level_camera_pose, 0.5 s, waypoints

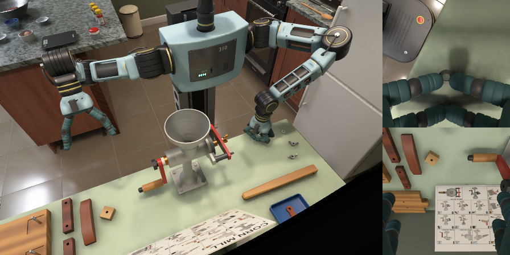R -329 540 444, 18 87 -46, 93 0 37, 112, tips 19 -66 131, 19 66 131, -19 66 131, -19 -66 131. L 247 839 649, 0 100 0, 78 0 -62, 5, tips 19 10 109, 19 -11 109, -19 -7 108, -19 6 108. Base. Camera 832, -4 76 65, 100 5 0
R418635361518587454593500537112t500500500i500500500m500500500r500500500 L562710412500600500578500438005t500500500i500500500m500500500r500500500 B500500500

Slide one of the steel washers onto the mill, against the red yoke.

L560698412495600498577503436000t500496498i500505497m500502499r500498499
